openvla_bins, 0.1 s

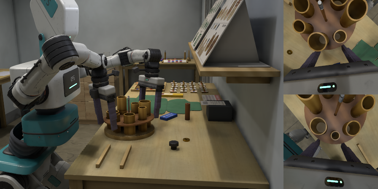R -142 120 1237, 11 95 29, 63 16 -76, 93. L 32 84 1371, -7 98 16, -62 -17 77, 93. Base. Camera 458, -2 -97 -23

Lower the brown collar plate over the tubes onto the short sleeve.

128 129 128 128 128 128 183 128 128 128 128 128 128 184 128 128 128
